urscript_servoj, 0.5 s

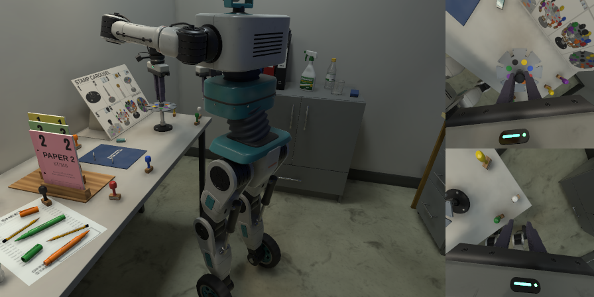R joints 97 46 -111 115 -92 73 -95, 404 -190 889, 1 0 -100, -28 -96 -1, 36. L joints 97 18 -106 86 98 -75 148, 490 52 918, 1 -2 -100, 99 -14 2, 26. Torso joints 387. Base. Camera -628 837 1313, 60 -67 -44, -74 -68 2
servoj([1.6963, 0.7984, -1.9380, 2.0014, -1.6094, 1.2785, -1.6656]) # right
rq_move(184) # right
servoj([1.6866, 0.3146, -1.8460, 1.4932, 1.7020, -1.3140, 2.5756]) # left
rq_move(203) # left
set_torso([0.387])
set_base([0.000, 0.000, 0.0000])

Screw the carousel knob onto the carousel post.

servoj([1.6959, 0.7966, -1.9376, 1.9979, -1.6076, 1.2789, -1.6676]) # right
servoj([1.6770, 0.3153, -1.8444, 1.4884, 1.6971, -1.3110, 2.5769]) # left
rq_move(220) # left
set_base([0.000, 0.000, 0.0004])
